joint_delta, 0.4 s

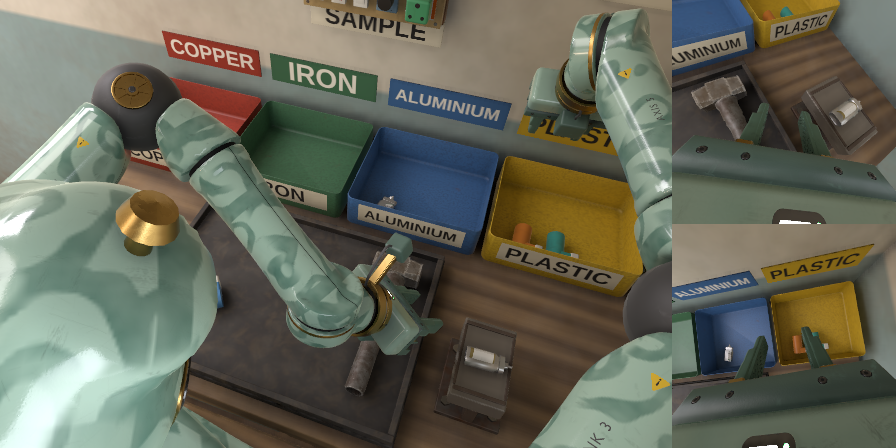R joints 120 25 -101 54 -109 82 -3, 736 -218 253, 50 7 -86, 16 -99 1, 48. L joints 120 -4 -114 112 -154 69 86, 459 -137 100, 61 -41 -68, -55 -83 1, 43. Torso joints 262. Base. Camera 86 -189 711, 58 29 -76, 45 -89 0

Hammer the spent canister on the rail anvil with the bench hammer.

R495499500498500496501500 L509440488495496658601502 T503
